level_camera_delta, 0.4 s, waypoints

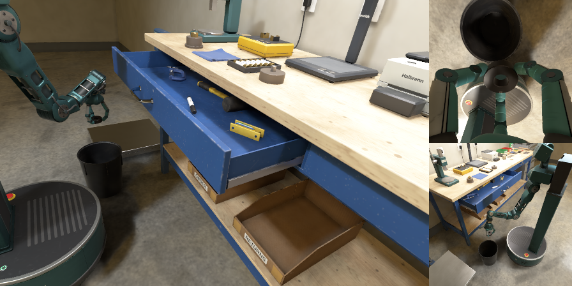R -557 634 1209, 0 100 0, 75 0 -66, 49, tips 0 -32 151, 29 17 152, -28 16 152. Camera 1138, 5 51 86, 100 -9 0

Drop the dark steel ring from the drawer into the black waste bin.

R500600500500500500486t500528488i461482477m539483478
